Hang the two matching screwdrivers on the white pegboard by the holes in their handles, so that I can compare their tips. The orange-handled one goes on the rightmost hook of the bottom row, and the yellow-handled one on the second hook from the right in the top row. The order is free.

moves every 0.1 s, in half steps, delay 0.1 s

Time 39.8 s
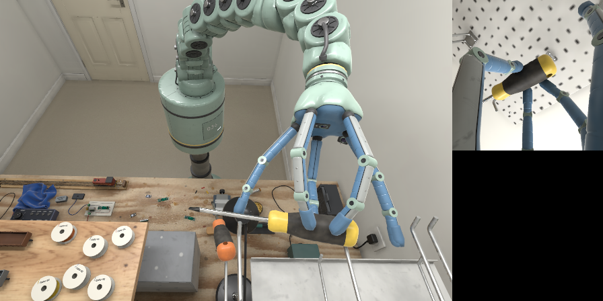C554 R533573272482528406484405475032t500479691i603467689m514519691r487518691l398467689e522558391

R500500500m496480494r504482494
Rm496480494r504482494
R500500500500500500500m496480494r504482494
Rm496480494r504482494
Rt500519492m495485495r505486495
Rt500508497m499493498r501494498
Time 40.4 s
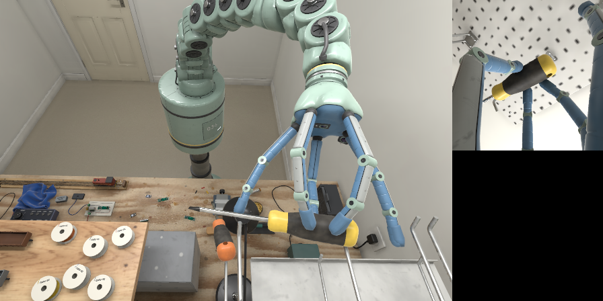C554 R533573272482528406483405475032t500478691i603467689m514519691r487518691l398467689e522558391

Rt500499500m500501500r500501500
Rt500499500
Rt500499500m501501500r499501500
Rt500499500m501502500r499502500
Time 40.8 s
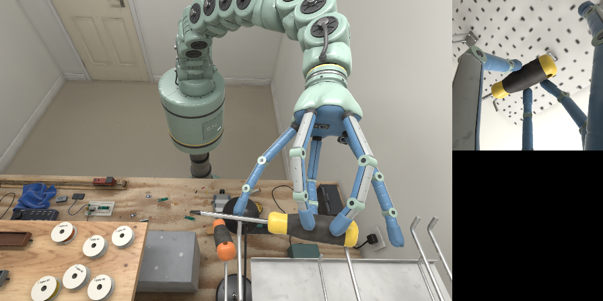C554 R533573272482528406483405475036t500476691i603467689m515521692r486519691l398467689e522558391

Rt500496500i504499498m503504500r497504500l495499498
Rt500493500i518494490m504506500r496506500l480494489
Rt500493500i520494489m503504500l476492486
Rt500494500i519494488l477493485
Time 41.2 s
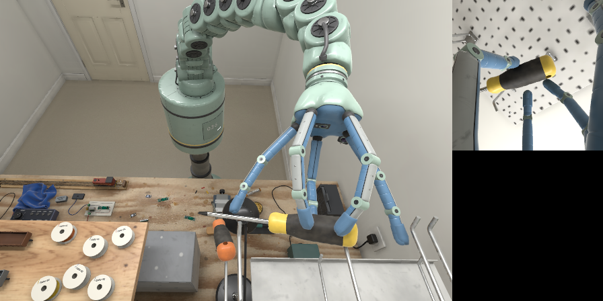C554 R533573272482528406484405475049t500469691i614463683m519526692r483524691l385463682e522558391

Ri515495489l484495488
R501500502t500499500i513496490l490497492
R502498506t500502500i510497492l494498495
R503496512
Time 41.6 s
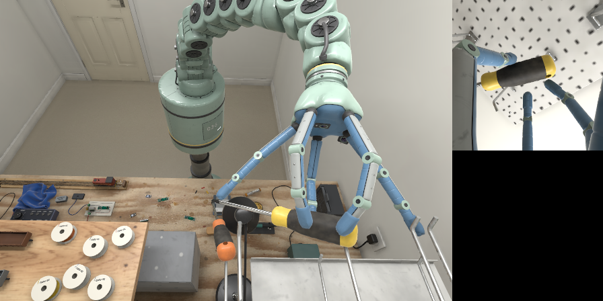C554 R533573272482528406484405475054t500464691i635456669m519526692r482525691l364456668e522558392

R502494518t500503500r499501501
R504494524t500504500l499500499
R505494528
R505490533503502501500t500504499
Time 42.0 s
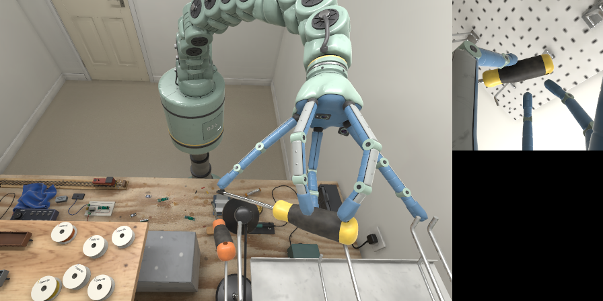C554 R534572277482528406484405475053t500467692i638455666m519526692r481526692l362455666e523556395

R506482537
R508470540t500500499
R506458542t500499500
R502446539
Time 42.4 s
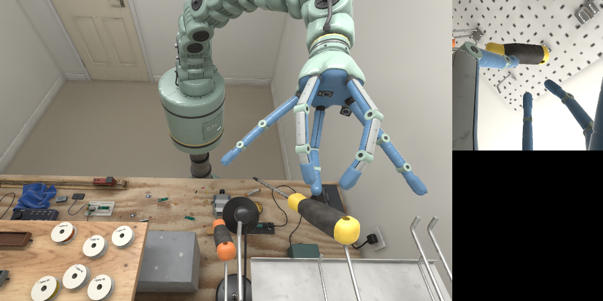C554 R536567285482529406484405474052t500469691i638455666m519526692r481526692l362455665e524553403

R499438534500502500500
R498448526
R501466516498500501500
R501482509
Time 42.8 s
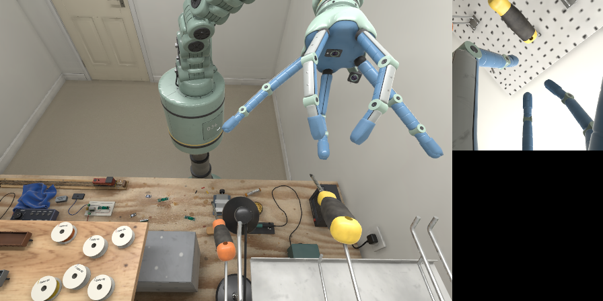C554 R536556291482529406484405474052t500468691i638455666m519526692r481526692l362455665e523547407

hold
hold
hold
hold
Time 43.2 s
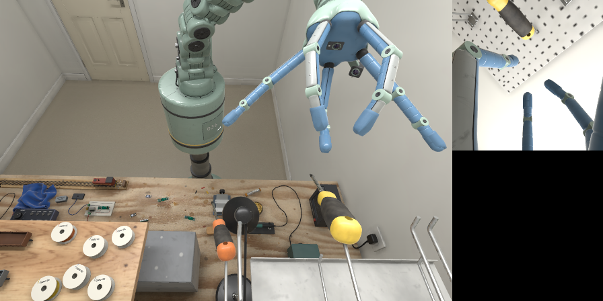C554 R536554292482528406484405475052t500468691i638455666m519526692r481526692l362455665e522547408

hold
hold
hold
hold
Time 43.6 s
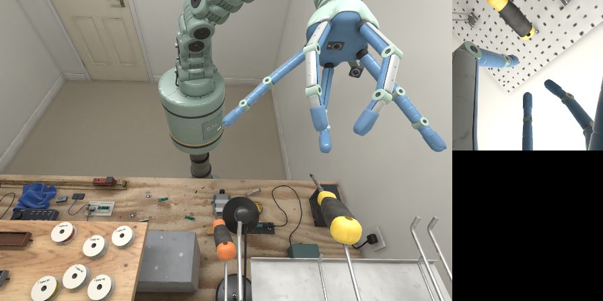C554 R536554292481528406484405475052t500468691i638455666m519526692r481526692l362455665e522547408

hold
hold
hold
hold
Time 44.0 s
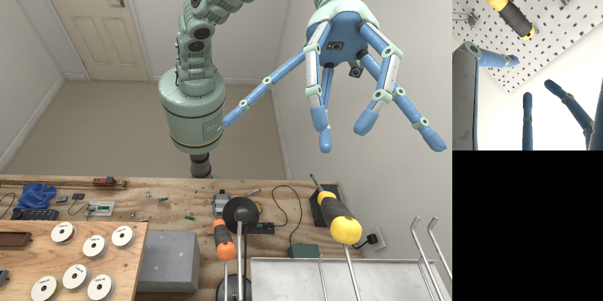C554 R536554292481528406484405475052t500468691i638455666m519526692r481526692l362455665e522547408

done
